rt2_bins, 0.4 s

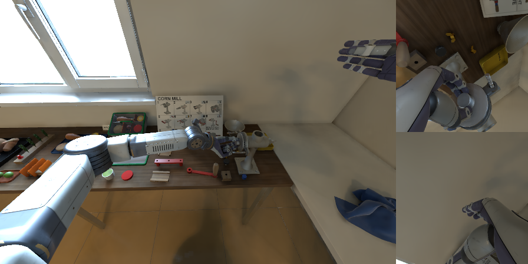R 484 -367 572, 64 77 -2, 77 -64 -4, 96, tips 15 -12 123, 21 106 124, 4 106 125, -13 107 122, -28 104 102. L 568 -188 190, 17 -98 5, -15 3 99, 23, tips 16 -29 124, 25 -66 125, 6 -68 125, -10 -43 56, -22 -42 51. Head -2 40. Camera 136 -2 620, 76 -2 -64, -3 -100 0

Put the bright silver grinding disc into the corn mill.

0 128 128 128 128 128 128 0 128 128 128 128 128 128 128 128 128 128 128 128 128 128 128 128 128 128 128 128 128 123 127 139 128 127 115 128 128 115 128 129 130 131 128 130 130 128 128
